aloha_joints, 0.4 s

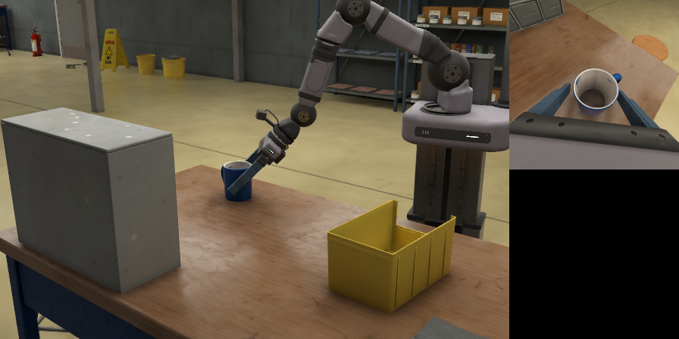R joints 66 50 112 1 -26 0, 287 -520 913, 27 -64 -72, -92 -39 0, 114. Torso joints 906. Camera 1748 289 1492, -85 -43 -31, -45 89 -2
[1.154, 0.869, 1.957, 0.022, -0.456, -0.007, 0.89, 0.906]

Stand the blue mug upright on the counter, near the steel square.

[1.152, 0.652, 2.175, 0.025, -0.458, -0.008, 0.89, 0.906]
